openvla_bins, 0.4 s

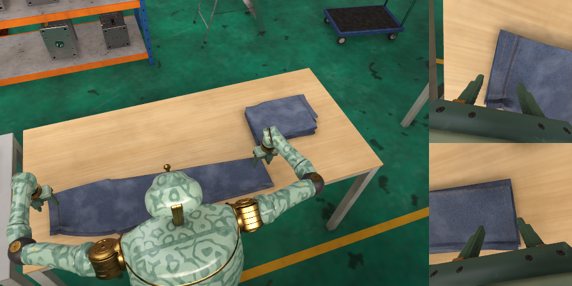R 229 99 1664, -11 63 77, 94 -18 29, 64. L -729 276 1496, 7 59 80, 94 -31 15, 66. Base. Camera 1437, 2 -62 -79

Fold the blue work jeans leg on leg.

132 134 134 128 128 128 156 128 127 128 128 128 129 152 128 128 128
